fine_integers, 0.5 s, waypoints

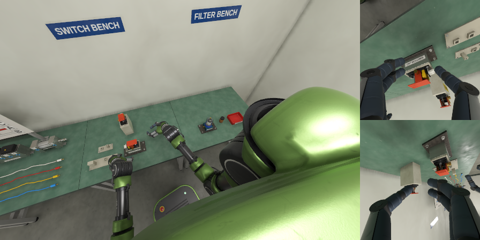R 579 -76 981, 54 61 -58, -74 67 1, 30, tips 0 -24 145, 12 23 147, -12 23 147. L 500 152 928, 43 -15 -89, 66 73 20, 59, tips 0 39 145, 12 -38 147, -12 -37 146. Base. Camera 94 -36 1732, 50 -29 -82, -51 -86 0
57924,-7580,98085,-9013,20368,4745,2956,0,-2363,14544,1151,2301,14680,-1152,2304,14680,50038,15201,92838,10138,24652,356,5901,0,3866,14533,1152,-3763,14666,-1151,-3728,14629,0,0,0

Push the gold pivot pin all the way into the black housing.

57998,-7593,98049,-9010,20373,4741,3011,0,-2375,14549,1152,2288,14686,-1152,2329,14703,49366,15864,93825,10146,24667,371,6006,0,3853,14517,1152,-3771,14666,-1151,-3838,14646,-9,-15,-1
